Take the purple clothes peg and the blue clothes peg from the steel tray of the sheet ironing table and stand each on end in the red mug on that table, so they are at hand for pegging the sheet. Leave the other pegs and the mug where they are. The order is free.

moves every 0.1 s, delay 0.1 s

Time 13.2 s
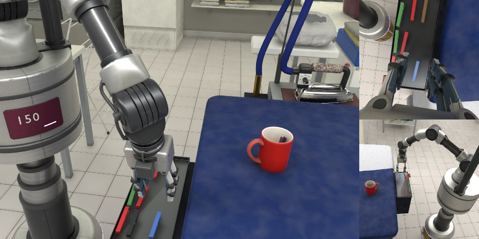C530 R487626396507595531597500478052e440510421

hold
hold
R501506503498500501470
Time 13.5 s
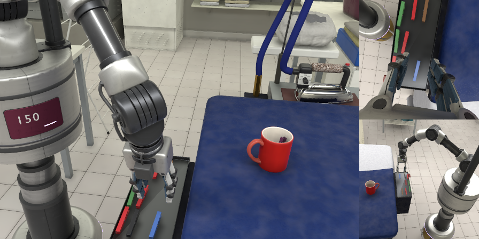C530 R486626396507595530597500477052e440510421

R502512507496500501500
R504518511492500502500
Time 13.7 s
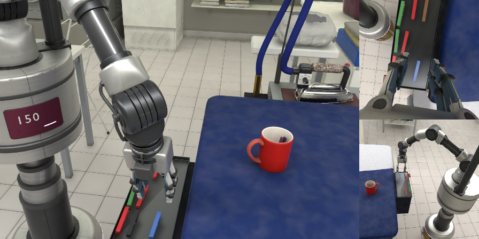C530 R486627396507595530597500477050e440510421

R505520512488501503500
R504523511486501503500
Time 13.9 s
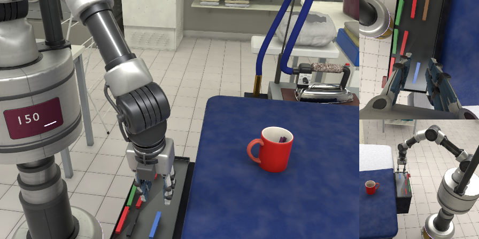C530 R487631399505597523597500477032e444510425

R503524509486500503500
R502523506490500502500
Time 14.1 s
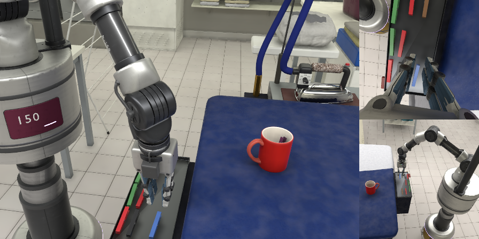C530 R488636401503599513597500477022e447511428

R502520504494500501500
R500516501
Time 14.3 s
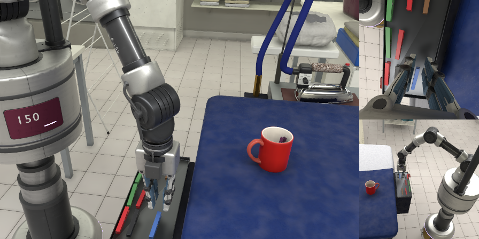C530 R489641402501600507597500477022e449513429

R500512500
R500507500
